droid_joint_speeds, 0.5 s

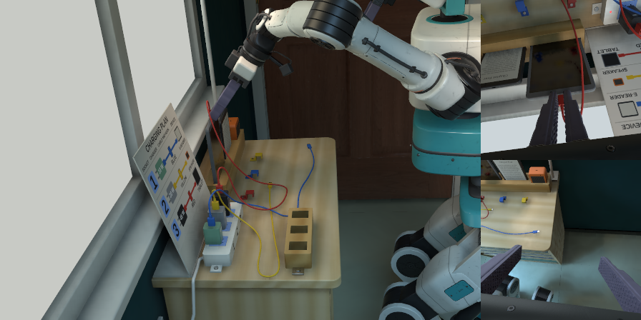R joints 119 81 -66 137 -65 95 -125, 325 -250 278, 47 23 -85, 19 -97 -16, 128. L joints 134 32 -126 102 87 -65 -101, 590 199 215, 59 13 -79, -21 98 0, 10. Torso joints 236. Camera 35 1361 709, 36 -82 -44, -93 -35 -10

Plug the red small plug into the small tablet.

[0.01, 0.01, 0.01, 0.01, 0.01, 0.00, 0.00, 0.00, 0.04, 0.01, 0.04, -0.03, 0.06, -0.05, -0.05, 0.80, 0.001]
